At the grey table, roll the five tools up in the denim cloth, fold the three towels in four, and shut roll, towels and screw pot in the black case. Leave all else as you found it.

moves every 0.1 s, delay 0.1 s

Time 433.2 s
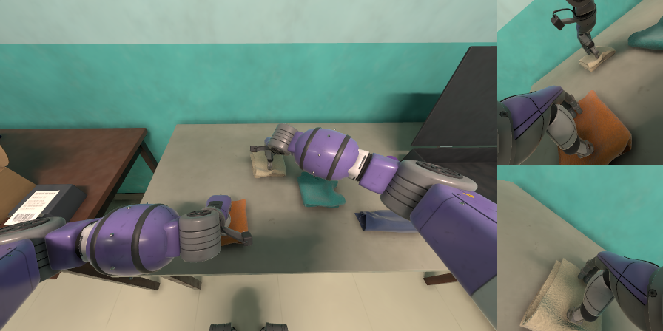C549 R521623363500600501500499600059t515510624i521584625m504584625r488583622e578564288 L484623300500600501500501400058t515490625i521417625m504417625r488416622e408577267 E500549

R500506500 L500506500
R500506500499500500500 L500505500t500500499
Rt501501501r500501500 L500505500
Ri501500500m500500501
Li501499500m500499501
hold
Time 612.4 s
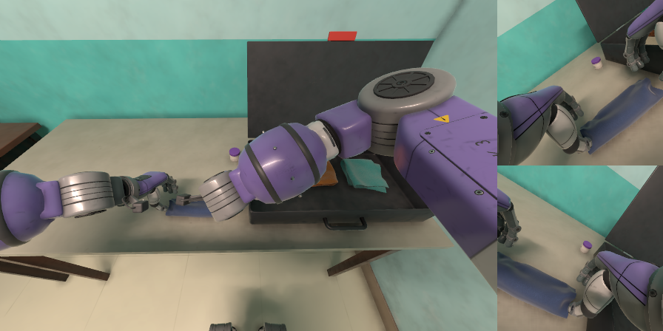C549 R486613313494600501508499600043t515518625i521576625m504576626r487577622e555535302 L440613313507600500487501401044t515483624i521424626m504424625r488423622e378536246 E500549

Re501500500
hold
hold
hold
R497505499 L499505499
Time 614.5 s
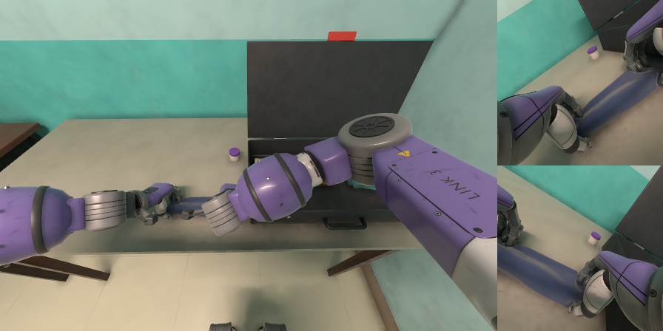C549 R484626313493600502508499600043t515518625i521576625m504576625r487577622e553549300 L439626313507600501487502401043t515483624i521424625m504424625r488423622e380541249 E500549

R500503500i500495500r500495500 Lt500495500i500505500m500504500r500505500
Rt500506500i500495500m500496500r500495500 L500503499t500495500i500505500m500505500r500505500
Rt500505500i500495500m500496501r500495500 Lt500496500i500505500m500504500r500505500
Rt500506500i500494500m500496501r500495500 Lt500496500i500505500m500504500r500505500
Rt500506500i500494500m500496501r500495500 Lt500496500i500505500m500504500r500505500
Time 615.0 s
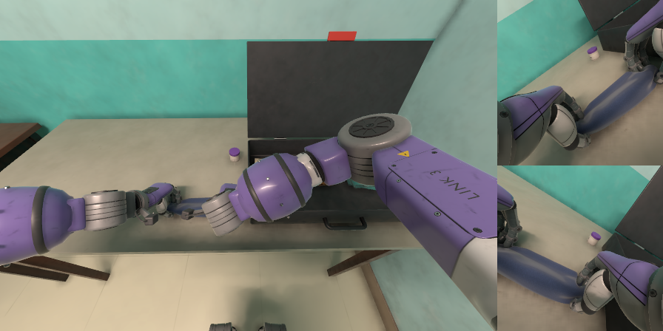C549 R484626313493600502508498600030t515525625i521571626m504570625r487569622e553549300 L439626313507600501487502401031t515476624i521431625m504430625r488430622e380541249 E500549

Rt500506499i500494499m500495500r500495500 Lt500496500i500505500m500504501r500505500
Rt500507499i500493499m499495500r500495500 Lt500496500i500505500m500504501r500505500
Ri500494500m499495500r500495500 Lt499495500i500505500m500504500r500506500
Rt500505500m500496500r500495500 Lt499495500i500506500m500505500r500506500
Rt500505500i501494500m500496501r500495500 Lt499495500i500506500m499505500r500506500
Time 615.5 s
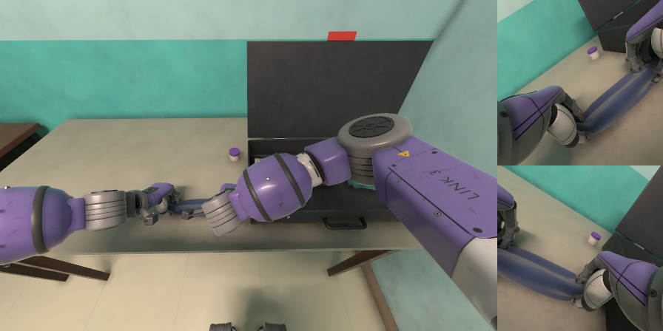C549 R484626313493600502508498600017t515532625i520564626m504563625r487561622e553549300 L440626313507600501487502401020t516471625i521437626m505435625r488438622e380541249 E500549

Rt500506499i501492499m500496500r500495500 Lt500494499i500507499r500506500
Rt500508499i500492499m500495500r500495500 Lt500494499i500507499m500505500r500506500
Rt500503499i500498499m500495500r500495500 Lt500494499i500507499m500505500r500506500
Rm500495500r500495500 Lt500495500i500506500m500505500r500506500
Rt500502499m500495500r500495500 Lt500495500i500506499m500505500r500505499
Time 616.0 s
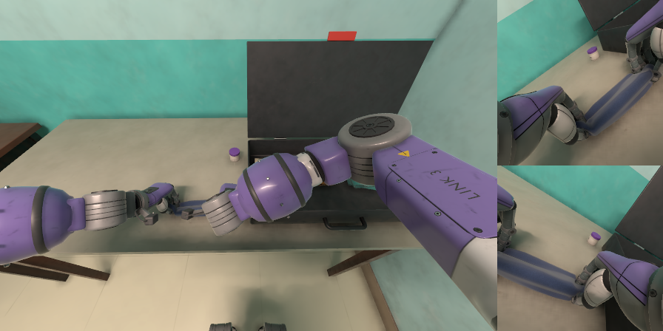C549 R484626313493600502508498600010t515534625i521561626m504558625r487554622e553549300 L440626313507600501487502401008t515466625i521444626m504442625r488448622e380541249 E500549

Rt500504499i500497499m500499500r500500499 Lt500494500i500507499m500505500
Rt501516495i499491497m500497498r500502500 Lt500493499i500507498m500505500
Rt503529488i499484494m500494496r500502500 Lt500496499i500503499m500505500r500501500
Rt504535483i499480492m500491495 Lt500494499m500501500
R500502499500501500500 Lt502482494i499509497m500503498
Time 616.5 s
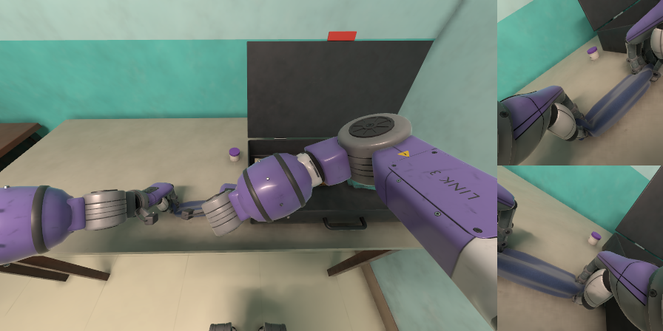C549 R484626313493600502508499600004t515538624i521559625m504554624r487552622e553549300 L440626313507600501487502401001t515465626i521449626m504448626r488453621e380541249 E500549

Rt504530485 Lt503469487i498516493m501506496
R500502500 Lt505462481i498521490m501510495
hold
Lt505463481
Li497521490
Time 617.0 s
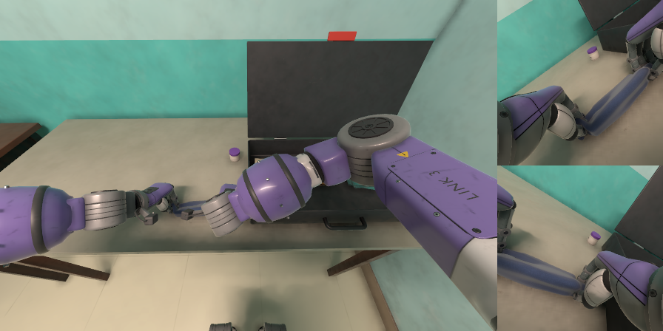C549 R484626313493600502509498600001t516540623i521558625m503555624r487552622e553549300 L440626313507600500487501401000t514462625i522450626m504449624r487453621e380541249 E500549

hold
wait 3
R500500500 L499502500
R500498500 L499500500
R500497500 L499498500500500500500
R500495500 L499496500
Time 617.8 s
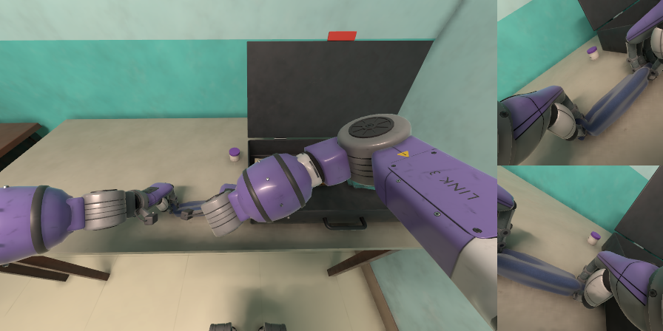C549 R484626312493600502509499600001t516540623i521558625m503555624r487552622e553549300 L440626312507600500487501401000t514462625i522450626m504449624r488453621e380541249 E500549

R500493500 L500494500
R501493501 L500493500
R501493500 L500493500
R500492500 L500492500
R500492500 L500492500
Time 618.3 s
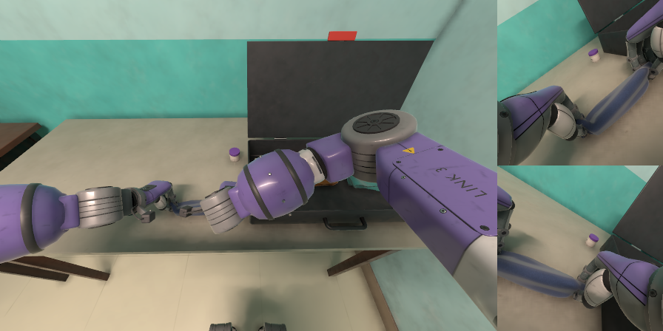C549 R484622312493600502509499600001t516540623i521558625m503555624r487552622e554547300 L439623312507600500487501401000t514462625i522450626m504449624r488453621e379539248 E500549

R500492500e500492501 L500492500
R500491500e500491502 L500490501
R499489501 L500489501
R500489501 L500489501e498493498
R500487502 L500487502
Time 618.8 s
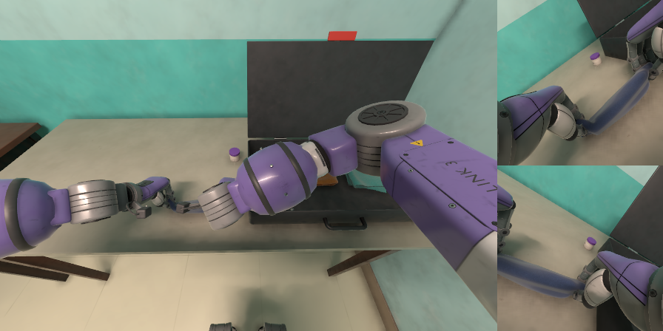C549 R484618313493600502509499600001t516540623i521558625m503555624r487552622e554544301 L439618312507600500487501401000t514462625i522450626m504449624r488453621e378538246 E500549

R500487503 L500487503
R500487503 L500487502
R500485503 L500485503
R500486502 L500486503
R500491501 L500491502
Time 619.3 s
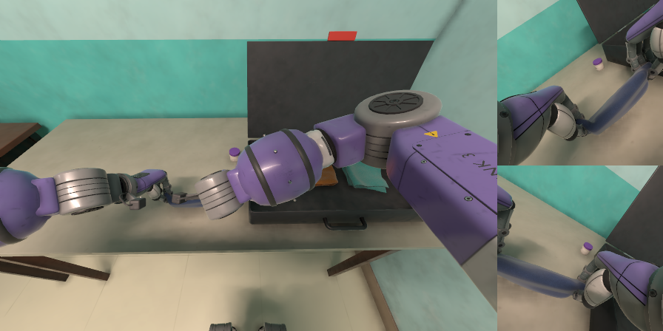C549 R484610314493600502509499600001t516540623i521558625m503555624r487552622e556540301 L440610314507600500487501401000t514462625i522450626m504449624r488453621e378535245 E500549

hold
hold
hold
hold
hold
